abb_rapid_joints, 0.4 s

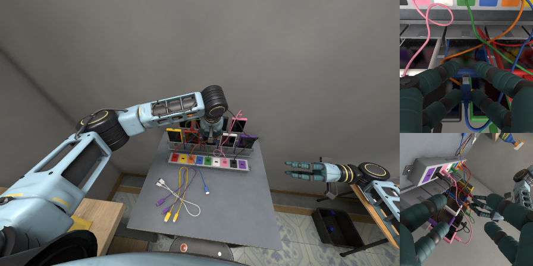R joints -1 54 1 80 132 -92 -134, 410 -310 150, 9 97 -21, -58 22 78, 41, tips 19 -29 131, 19 29 131, -19 29 131, -19 -29 131. L joints 78 17 -78 92 59 -93 -18, 530 12 191, 34 2 -94, -2 100 1, 15, tips 19 16 131, 19 -15 131, -19 -12 130, -19 12 130. Torso joints 744. Base. Camera 132 8 622, 66 9 -75, 13 -99 0
T_ROB_R: MoveAbsJ [-1.5,53.7,0.6,80.2,132.0,-91.5,-134.1], vmax, fine, tool0;
T_ROB_R: g_MoveTo 41.5;
T_ROB_R: Set_thumb [18.6,-28.7,131.3];
T_ROB_R: Set_index [18.6,29.0,131.0];
T_ROB_R: Set_middle [-18.6,29.2,131.3];
T_ROB_R: Set_ring [-18.6,-28.9,131.2];
T_ROB_L: MoveAbsJ [78.0,17.0,-78.4,91.7,59.3,-92.8,-18.4], vmax, fine, tool0;
T_ROB_L: g_MoveTo 14.8;
T_ROB_L: Set_thumb [18.5,15.6,130.6];
T_ROB_L: Set_index [18.6,-15.5,131.0];
T_ROB_L: Set_middle [-18.6,-11.7,130.0];
T_ROB_L: Set_ring [-18.6,11.6,130.0];
Set_torso [743.6];
Set_base [0.0,0.0,0.0];

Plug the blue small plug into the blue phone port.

T_ROB_R: g_MoveTo 41.3;
T_ROB_R: Set_thumb [18.6,-28.7,131.2];
T_ROB_R: Set_index [18.6,29.1,130.9];
T_ROB_R: Set_middle [-18.6,29.4,131.3];
T_ROB_R: Set_ring [-18.6,-29.5,131.2];
T_ROB_L: MoveAbsJ [77.1,16.4,-78.8,90.8,58.2,-92.4,-15.9], vmax, fine, tool0;
T_ROB_L: g_MoveTo 14.9;
T_ROB_L: Set_thumb [18.5,15.5,130.7];
T_ROB_L: Set_index [18.6,-15.4,131.1];
T_ROB_L: Set_middle [-18.6,4.9,122.2];
T_ROB_L: Set_ring [-18.6,-4.7,122.8];
